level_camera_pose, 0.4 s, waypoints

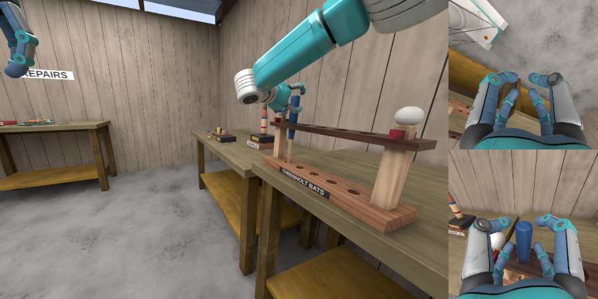R 237 -19 574, 81 14 57, 33 69 -64, 55, tips 0 -34 123, 34 0 123, 0 34 123, -34 0 123. L -308 -53 237, 0 100 3, -98 1 -22, 28, tips 0 20 123, 21 0 123, 0 -21 123, -21 0 123. Base. Head -12 15. Camera 236, 0 26 97, 100 0 0
R559495393581514557533569436055t500500500i500500500m500500500r500500500 L423487309500600503402501478028t500500500i500500500m500500500r500500500 B500500500 E500500

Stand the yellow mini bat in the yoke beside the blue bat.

R565476390579527555525567430055 Lt500499500
